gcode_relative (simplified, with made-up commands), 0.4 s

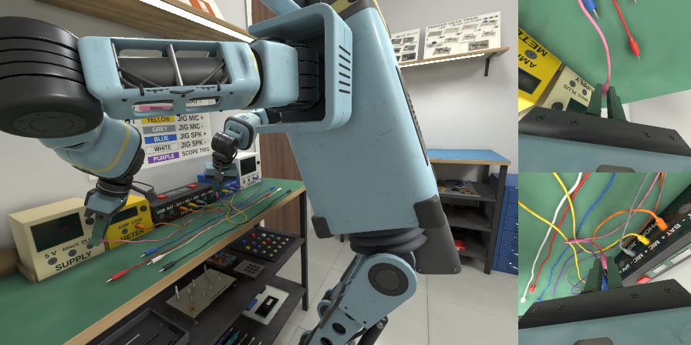R 473 15 882, 43 -15 -89, 63 76 17, 10. L 470 433 888, 31 29 -91, -68 74 0, 11. Base. Camera -157 659 1143, 54 -81 -22, -84 -54 -6

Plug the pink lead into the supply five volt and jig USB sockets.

T1 G91 G1 X14.0 Y71.4 Z0.0 A2.7 B-2.7 C15.3 S0.0
T2 G91 G1 X14.9 Y26.3 Z-2.9 A0.1 B-0.1 C-16.5 S0.0
